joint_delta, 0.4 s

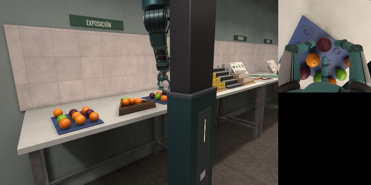R joints 58 46 49 30 -63 113, 433 -512 75, 2 -23 -97, -100 4 -3, 60, tips 0 -39 153, 34 19 153, -33 19 152. Torso joints 738. Base. Camera -437 603 323, 72 -66 -19, -68 -73 -4

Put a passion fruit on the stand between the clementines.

R501514420520557460486t500506500i494497500m504497500 B500500500
